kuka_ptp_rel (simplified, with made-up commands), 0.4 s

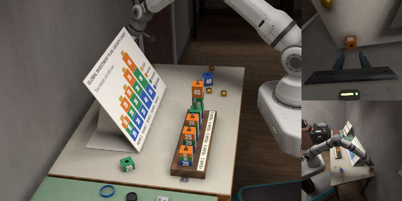R joints 40 49 76 20 28 146, 661 -461 80, 46 -18 -87, 37 93 0, 46. Torso joints 454. Base. Camera 594 1162 861, -2 -84 -54, -99 8 -8

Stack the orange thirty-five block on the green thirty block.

PTP_REL {A1 0.05, A2 1.10, A3 0.31, A4 1.44, A5 -1.15, A6 -1.94}
